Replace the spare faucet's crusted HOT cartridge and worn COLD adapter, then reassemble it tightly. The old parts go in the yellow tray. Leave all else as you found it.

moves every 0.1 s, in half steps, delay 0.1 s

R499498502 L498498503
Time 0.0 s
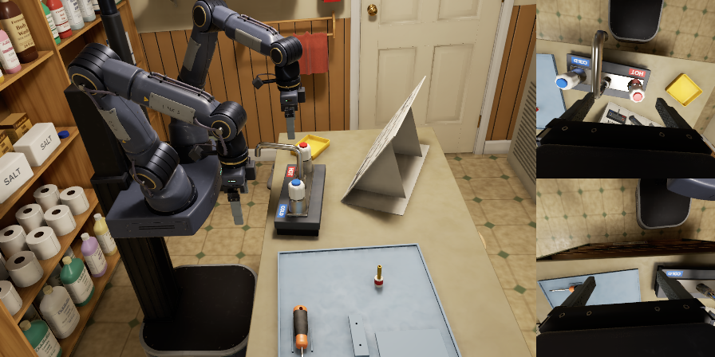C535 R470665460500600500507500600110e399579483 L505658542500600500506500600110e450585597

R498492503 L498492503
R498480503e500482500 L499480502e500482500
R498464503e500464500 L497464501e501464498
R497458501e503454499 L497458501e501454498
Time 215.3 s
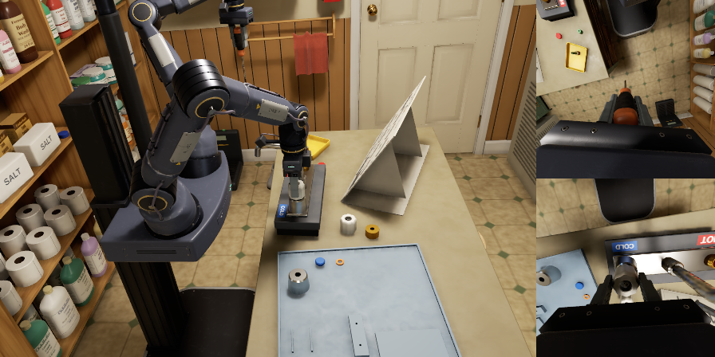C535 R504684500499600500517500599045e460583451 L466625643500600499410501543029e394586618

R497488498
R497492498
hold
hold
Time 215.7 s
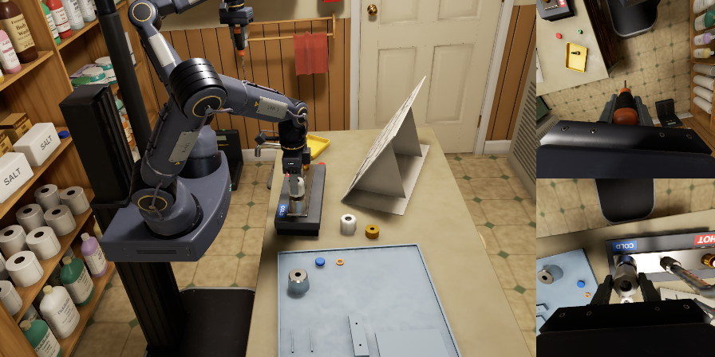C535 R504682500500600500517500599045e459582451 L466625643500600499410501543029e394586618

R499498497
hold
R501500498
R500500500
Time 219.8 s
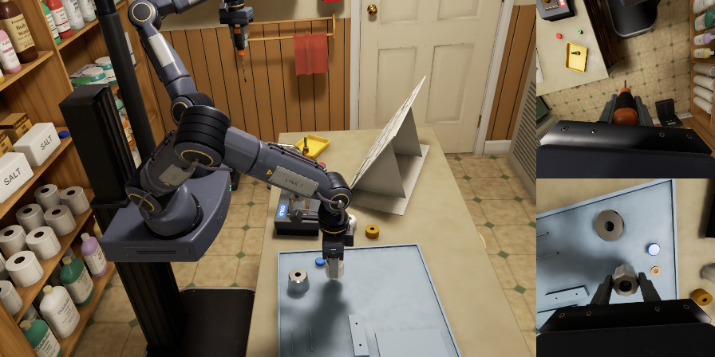C535 R523706439500600501517499599045e464600427 L466625642500600499410501543029e394586618

R500528496e512516496
R497512501
hold
hold
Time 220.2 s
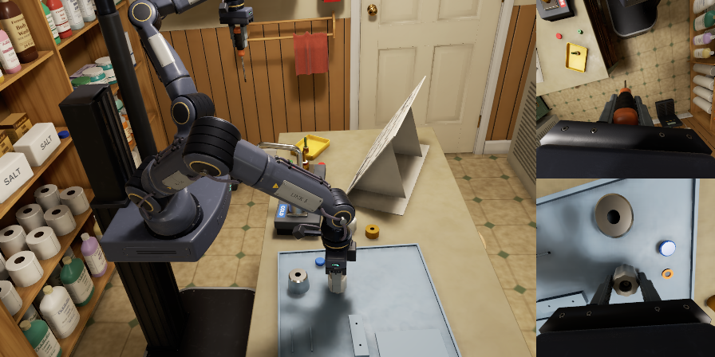C535 R523711438500600500517500599045e465602427 L466625642500600499410501543029e394586618

R497502501500500500513
hold
hold
hold
hold
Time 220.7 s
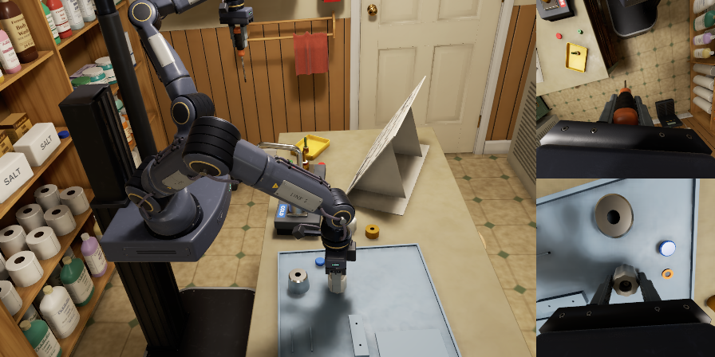C535 R523712438500600500517500599058e465602427 L466625642500600499410501543029e394586618

hold
R498492499
R498472499
R499450502
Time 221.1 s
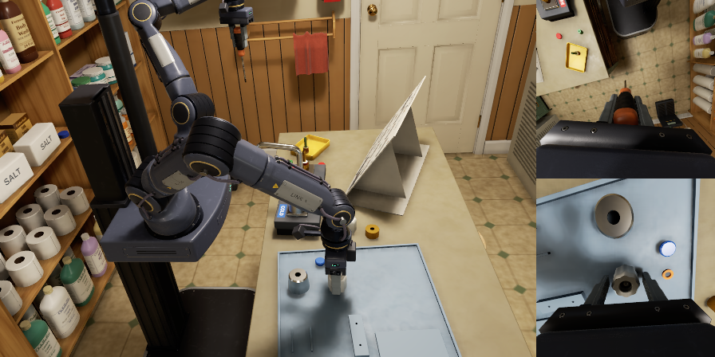C535 R523710438500600500517500599058e464601427 L466625642500600499410501543029e394586618

R497436510
R490436520
R483436543
R477438568
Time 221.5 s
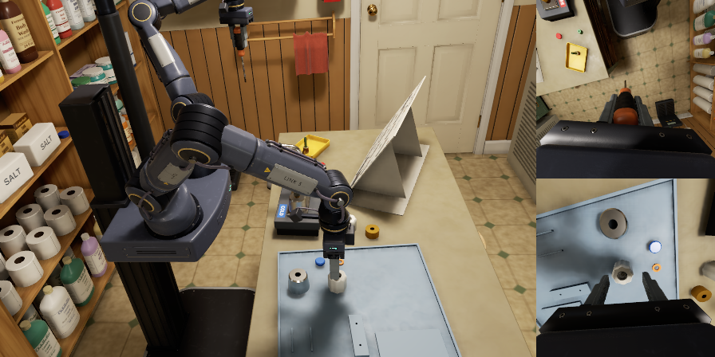C535 R522697442500600500517500599058e459593430 L466625642500600499410500543029e394586618

R474442585
R470450587
R470454592
R469458594
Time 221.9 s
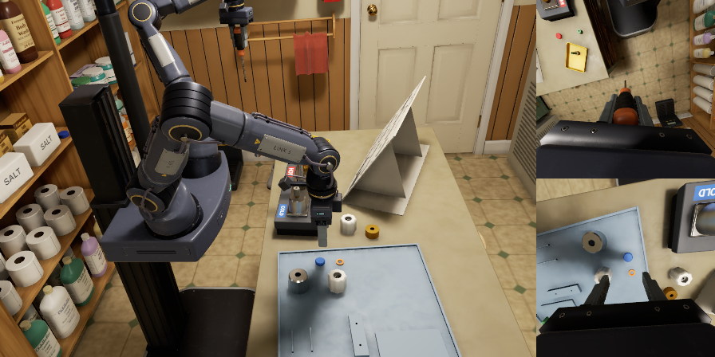C535 R516687460500600500517500599058e454586437 L466625642500600499410501543029e394586618

R467460597e492480525
R468464595
R468470595
R470474596
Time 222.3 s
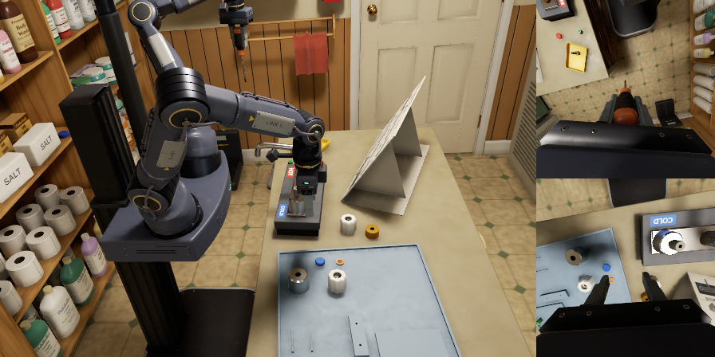C535 R510679480500600500517500599058e453582443 L466625642500600499410501543029e394586618

R470482596
R471490590
R474506571
R483518543
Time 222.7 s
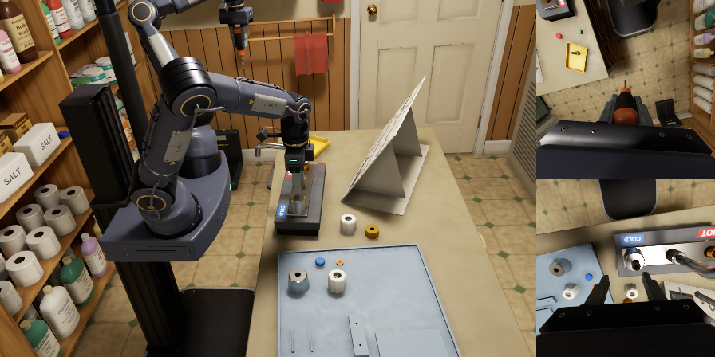C535 R505677498500600500517500599058e456581450 L466625643500600499410501543029e394586618

R491516518
hold
hold
hold
R498518499500500500475
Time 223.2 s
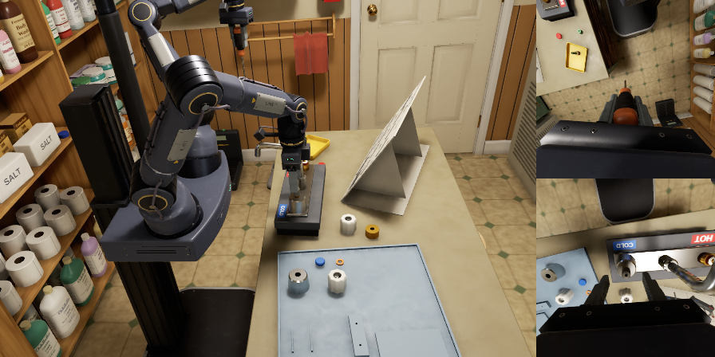C535 R504680500500600500517500599058e457581451 L466625642500600499410501543029e394586618

R498536499
R498542499
R499532497
R499518497
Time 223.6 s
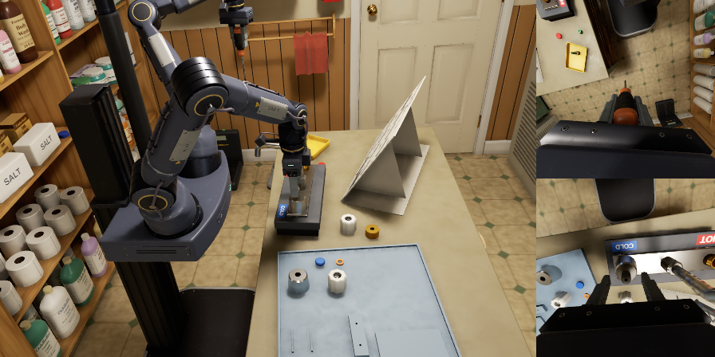C535 R504687500500600500517500599034e461583452 L466625642500600499410501543029e394586618

R498506499
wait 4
R498498499500500500467
hold
hold
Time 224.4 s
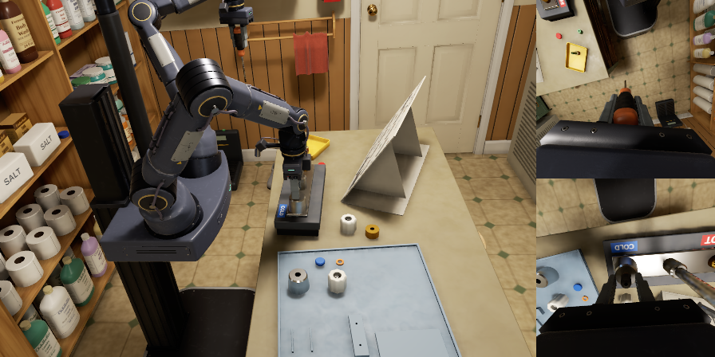C535 R504688500500600500517500599033e462584452 L466625642500600499410501543029e394586618

hold
hold
hold
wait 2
R497476498
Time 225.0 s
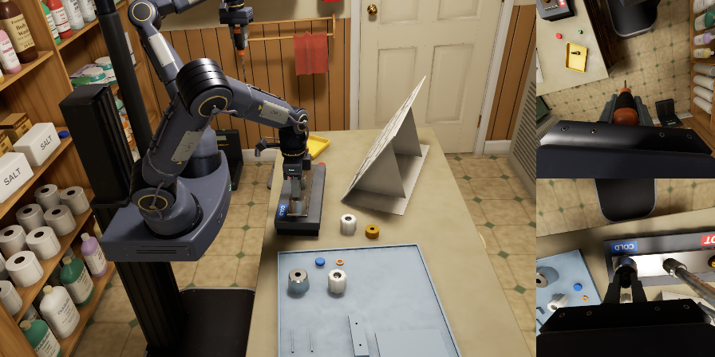C535 R504688500500600500517500599017e462584452 L466625642500600499410501543029e394586618

R498452499
R499428502e468484488
R499416509500496500500
R505406526500490500500
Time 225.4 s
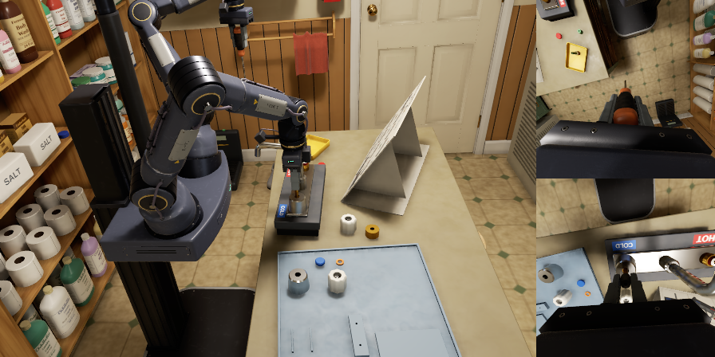C535 R504677501500600500517500599017e456581451 L466625642500600499410501543029e394586618

R508408549500484500500
R511422570500478500500
R515438587500472500500
R520458599500468500500
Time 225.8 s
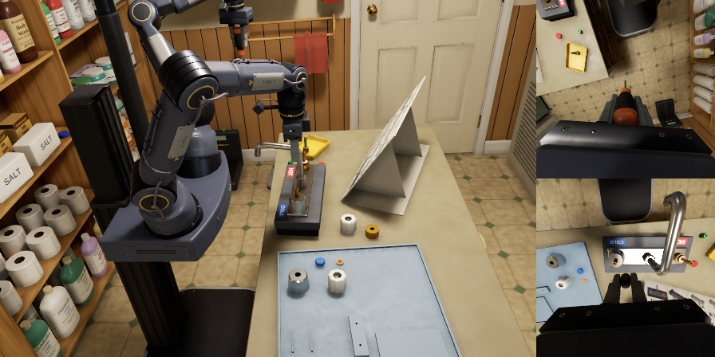C535 R506660512500600500504500600017e458580456 L466625642500600499410501543029e394586618

R521480604500466500500
R519508603500466500500
R517534595500468500500e560542567
R515562579501474498500
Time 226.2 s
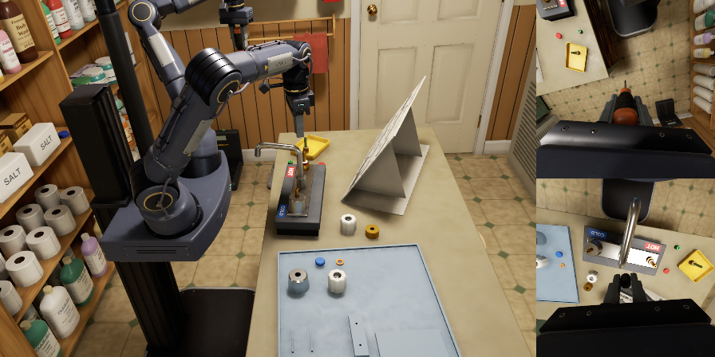C535 R510658533499600499480500598017e470586471 L466625643500600499410501543029e394586618

R510578557503480499500
R504576533503488499500
R502560513
R499532502
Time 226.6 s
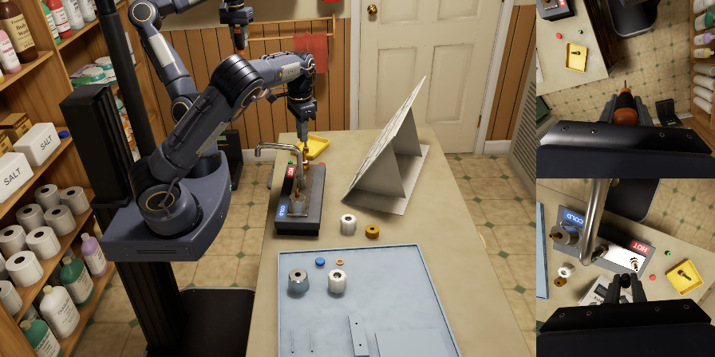C535 R512672544499600500468500595017e477593478 L466625643500600499410501543029e394586618

hold
hold
hold
B500504500
B500517500
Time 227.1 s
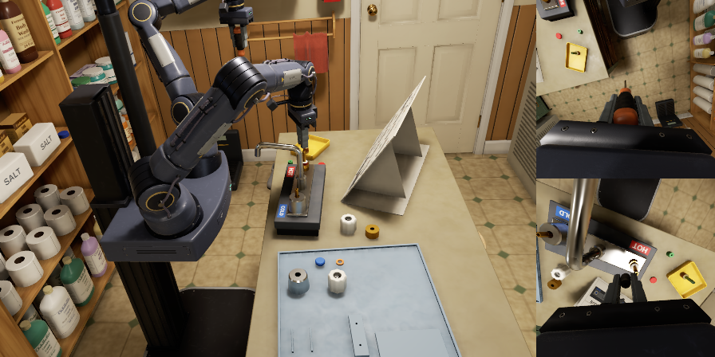C535 R512675544500600500468500595017e477593478 L466625643500600499410501543029e394586618

B500532499
B500543499
B500542499
B500533500
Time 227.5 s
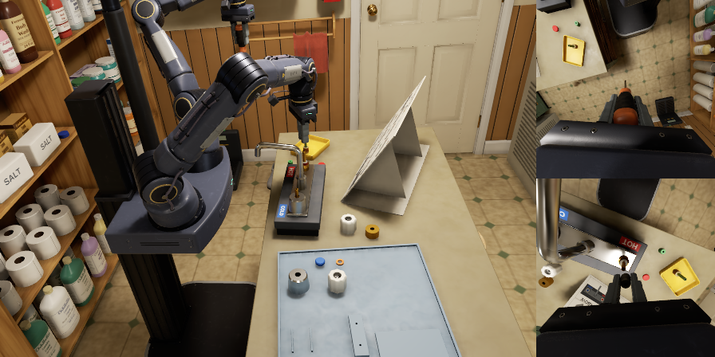C535 R514675557500600500468500595017e479593493 L468625656500600499410501543029e396586633

B500516500
hold
hold
hold
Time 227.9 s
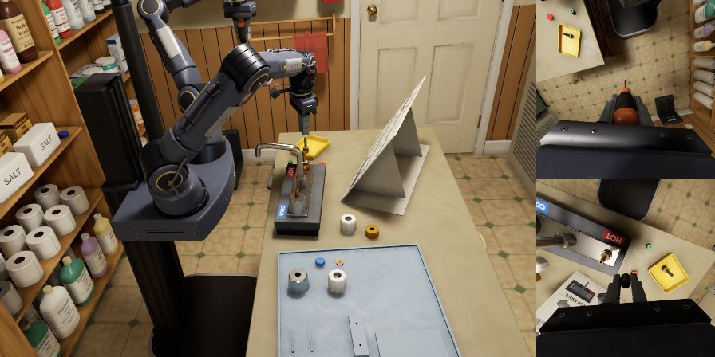C535 R515675563500600500469500595017e479593496 L468625661500600499410500544029e396586637

hold
hold
hold
hold
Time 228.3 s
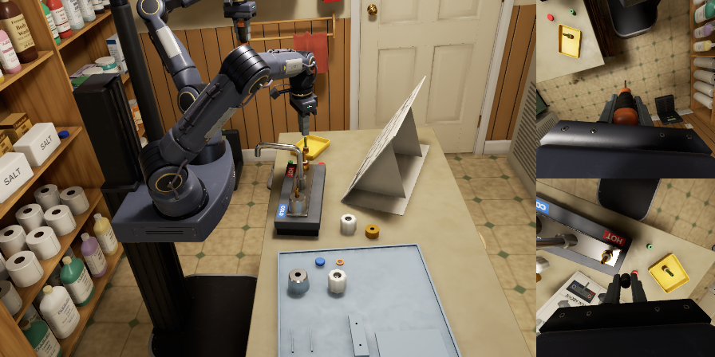C535 R515675564500600500469500595017e479593497 L468625662500600499410501544029e397586637

hold
hold
R503510523500492500500
R508522549500484500500
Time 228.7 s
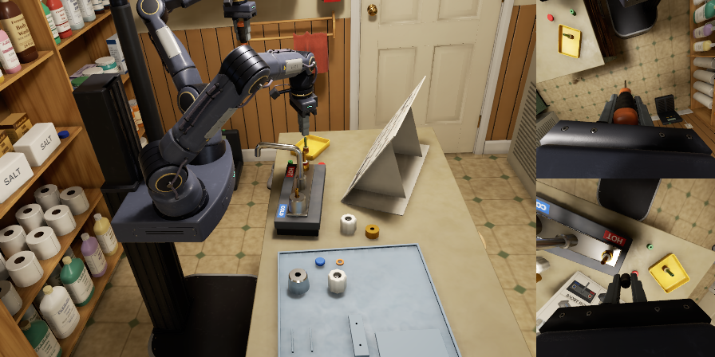C535 R515675564500600500468500595017e480594498 L468625662500600499410501544029e396586637

R513530578500474500500
R517532595501468498500
R518536605501466498500
R518540602501466498500
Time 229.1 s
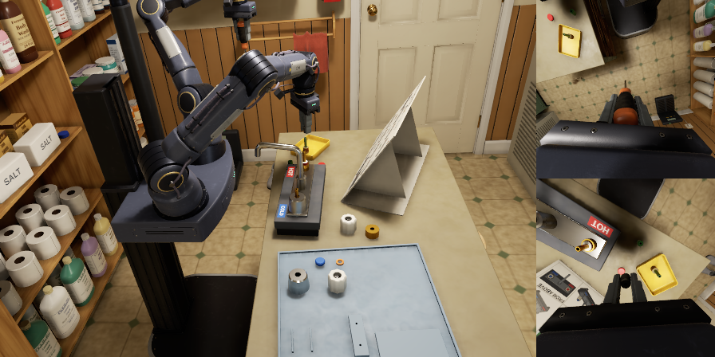C535 R518682580499600500451500587017e485605515 L468625662500600499410501544029e396586637

R517548599501466498500
R516558594501468498500
R514572581501474498500
R512580561501480498500
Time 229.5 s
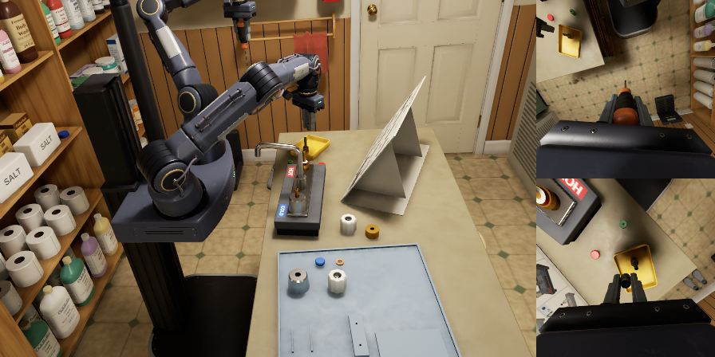C535 R521692600499600499432500574017e485622534 L468625662500600499410501544029e396586637

R508576537501486498500
R502560515
R501530503
hold
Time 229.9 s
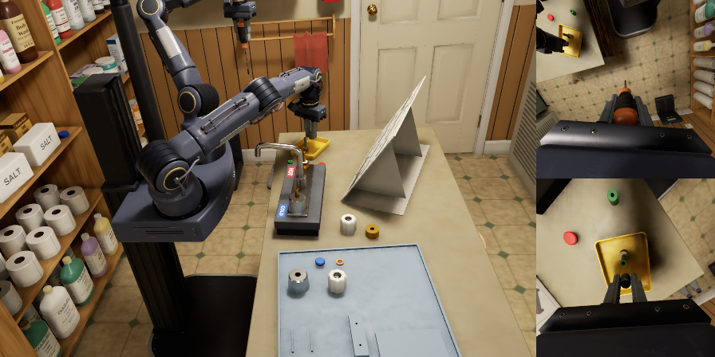C535 R523707607500600499427500568017e484632541 L468625662500600499410501544029e396586637

hold
hold
hold
R499512497
R499528497
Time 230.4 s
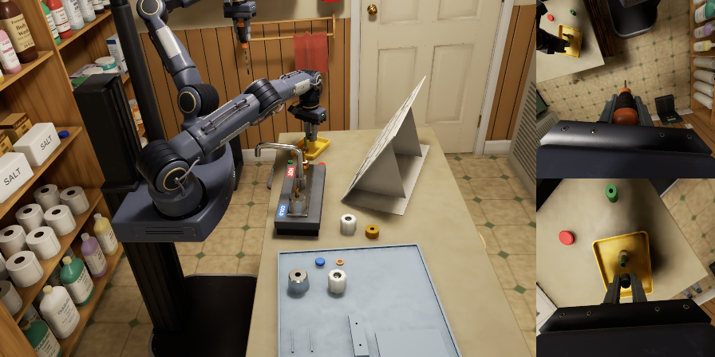C535 R523708607500600500427500568017e484632541 L468625662500600499410501544029e396586637

R499536497e506528501
R499530497
R498522499
R497516498
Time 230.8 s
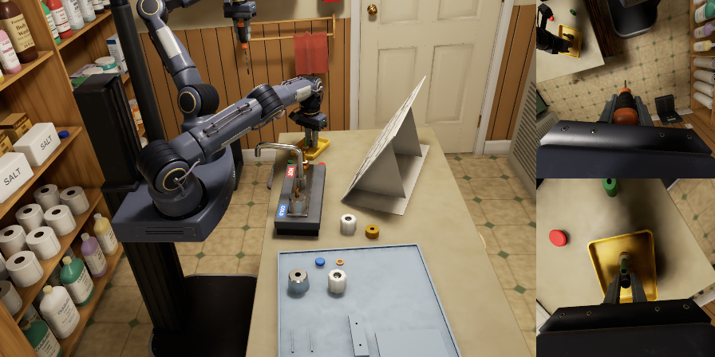C535 R523714607500600500427500568017e485637541 L468625662500600499410501544029e396586637

R497508498
hold
hold
R498500499500500500517
hold
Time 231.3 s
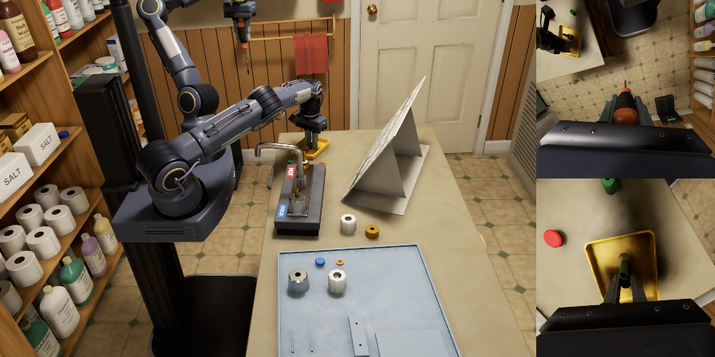C535 R523715607500600500427500568017e486637541 L468625662500600499410501544029e396586637

hold
hold
hold
hold
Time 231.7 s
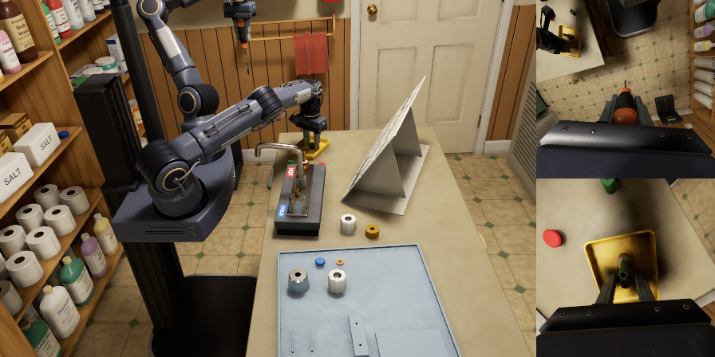C535 R523716607500600500427500568034e485637542 L468625662500600499410501544029e396586637

R497482498
R498456496
R501428487500502500500
R503412469498508499500
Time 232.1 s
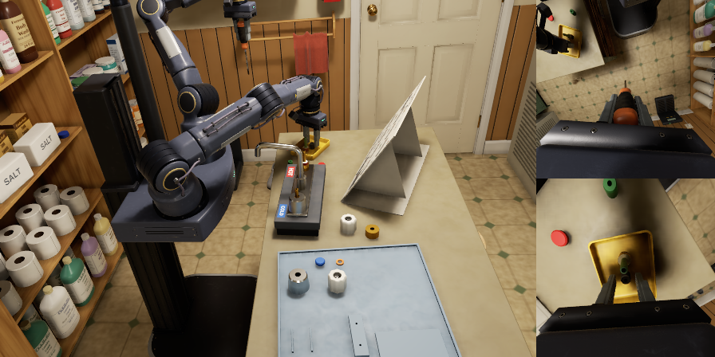C535 R523708607500600500427500568034e485633540 L468625662500600499410501544029e396586637

R506408443498516499500
R508416421496522500500
R511428404494526499500
R512438400494528499500e505438421
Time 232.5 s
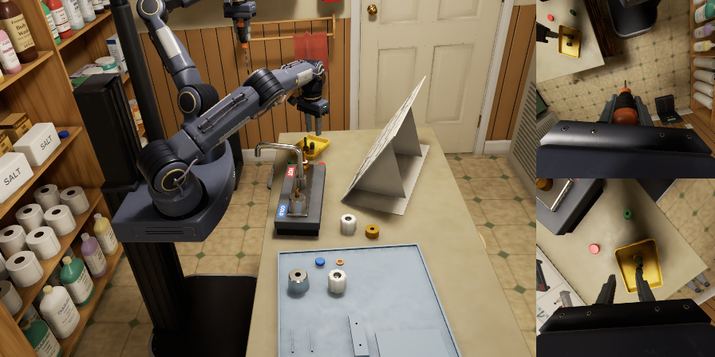C535 R526692593501600497437503578034e487617528 L468625661500600499410501544029e396586637

R513442393495530497500e503442418
R513450393494530499500
R512454391494530499500
R514456389495530497500
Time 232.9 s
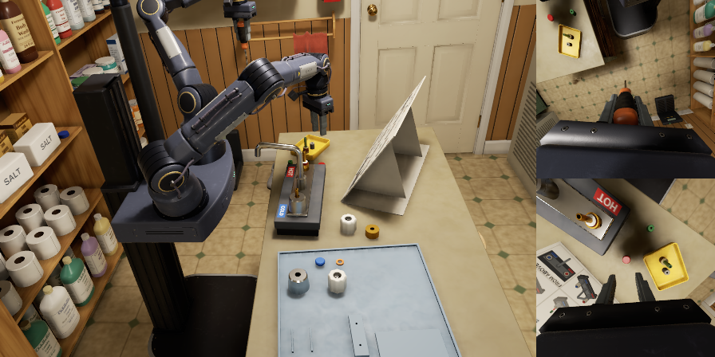C535 R529681571502600493455507589034e486605510 L468625662500600499410501544029e396586637

R512460391495530497500
R514464389495532497500
R515466387493532496500
R513468386493532496500e478470435
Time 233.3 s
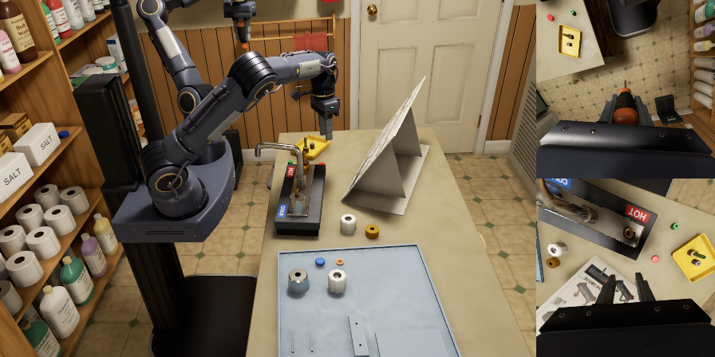C535 R532674549503599489476511597034e482596496 L468625662500600499410501544029e396586637

R513470386493532496500e477474437
R515472383494532494500e474476442
R515474383494532494500e469478446
R513478386494532494500
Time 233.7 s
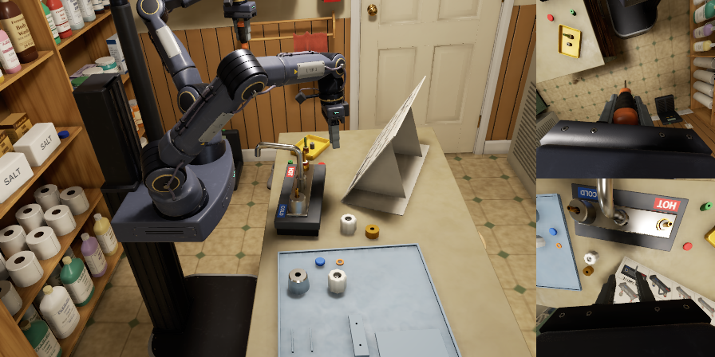C535 R536668525504599485499515599034e476591484 L468625662500600499410501543029e396586637

R514484384494532494500
R514490384495532492500
R512500400497528493500
R507512427496520495500
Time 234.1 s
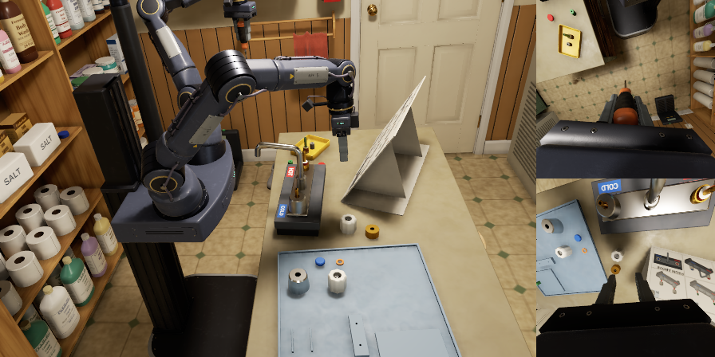C535 R539666503504598481522517596034e471588475 L468625662500600499410501544029e397586637

R503516457497510498500
hold
R499500495
hold
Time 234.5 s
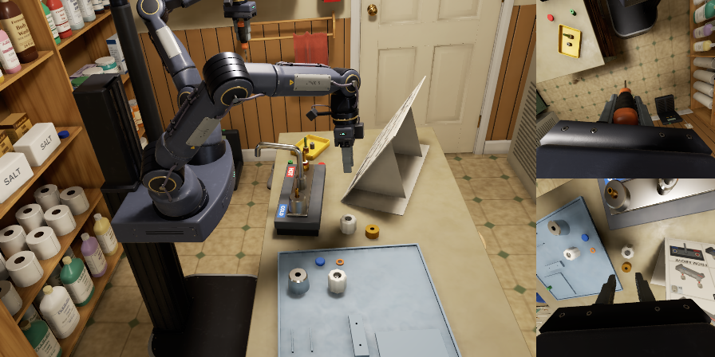C535 R540669497504598480526519595034e471589474 L468625662500600499410501544029e396586637

hold
B500496500
B500483500
R498498496501502498500 B500467500
B500457500
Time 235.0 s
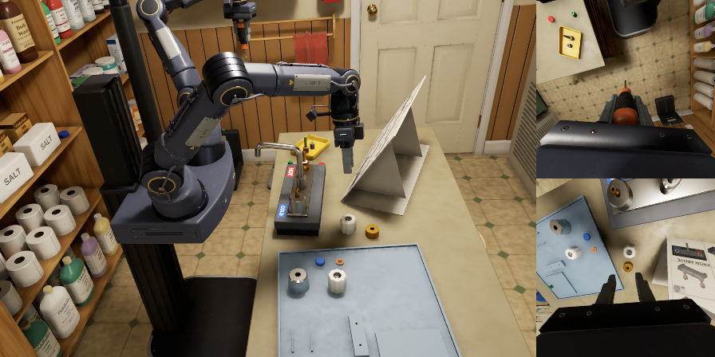C535 R539668492504598479527519595034e470589467 L468626656500600499410501543029e396586630

B500457500
B500467500
B500482501
hold
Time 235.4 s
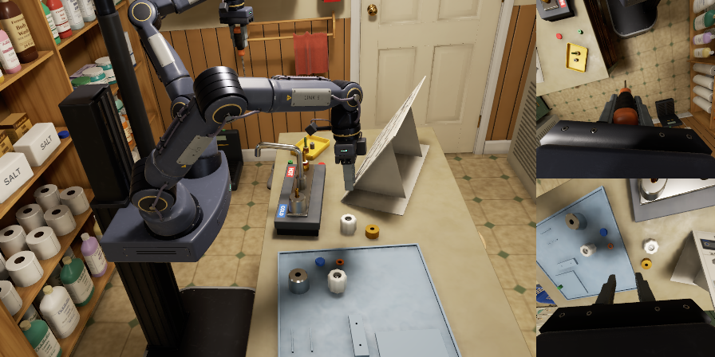C535 R538669476505598480527518595034e469589454 L466625640500600500410500543029e394586617

hold
hold
hold
hold
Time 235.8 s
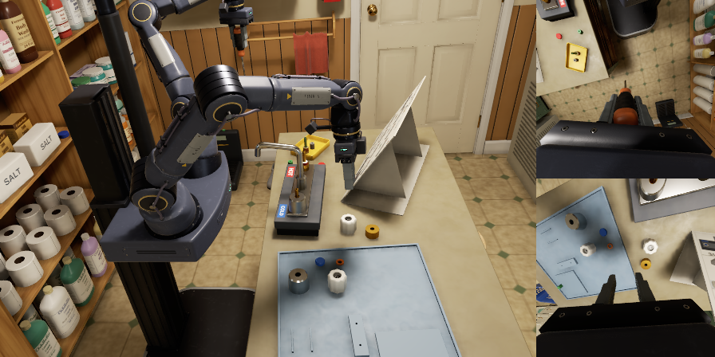C535 R538668478505598480527518595034e469589454 L466625642500600499410501543029e394586617

hold
hold
R500506472499508497500
R506514443498516496500
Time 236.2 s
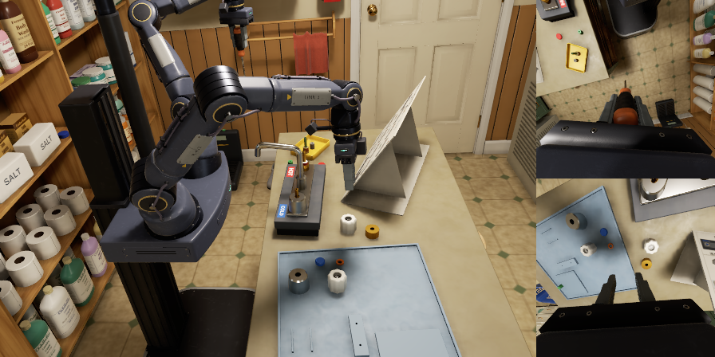C535 R538669476505598479529518594034e469589454 L466625642500600499410501543029e394586617

R511524413497522493500
R512528400497526493500
R512528388496530491500
R513528386496532491500
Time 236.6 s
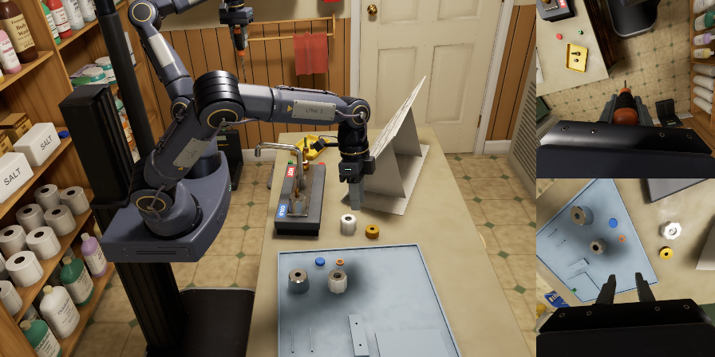C535 R541674457505597476546519587034e468590448 L466625642500600499410501543029e394586617

R512528388495530490500
R512528391495530490500
R514526389495530490500e508524467
R514526389496530488500
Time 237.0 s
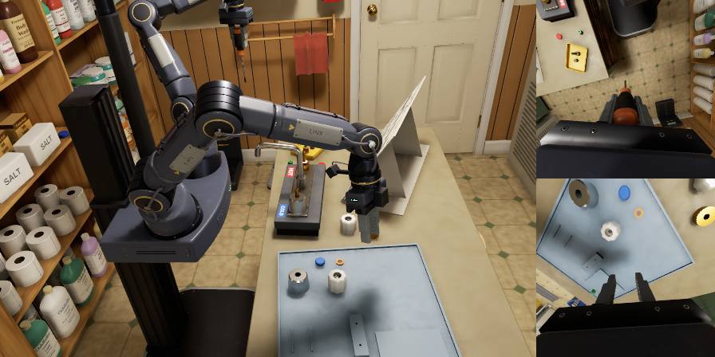C535 R544680434506596472565518574034e469594443 L466625642500600499410501543029e394586617

R514528389496530488500
R515528387496530488500
R514528389497530489500
R514530389496528488500
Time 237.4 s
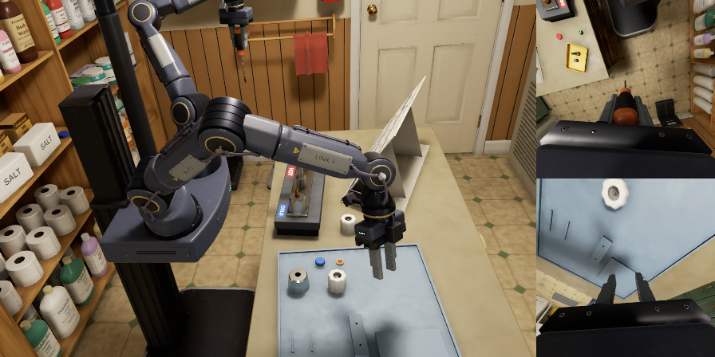C535 R548686412507595468580514558034e472600437 L466625642500600499410501543029e394586617

R514532389496528488500
R514532392496528488500
R513534393496528488500
R512536391497528486500
